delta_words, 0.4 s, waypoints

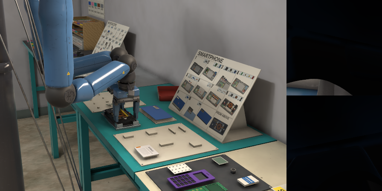R -70 547 1420, -3 100 7, 91 0 41, 75. L -100 537 1505, -1 100 6, -89 2 -45, 6. Base. Camera 585, 0 31 95, 100 0 0

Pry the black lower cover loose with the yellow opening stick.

R left 2 away 1 tipnear 1 close 5 L left 6 near 6 cw 3 tipleft 1 close 6 B500500500
